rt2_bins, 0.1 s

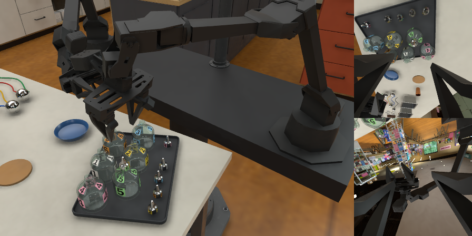R 416 47 207, 8 100 0, -100 8 -1, 66. L 503 188 204, 4 -20 -98, 99 12 1, 66. Camera 788 572 564, -63 -51 -59, -63 78 0

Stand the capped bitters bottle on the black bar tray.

1 128 128 128 128 128 128 0 128 128 128 128 128 128 0
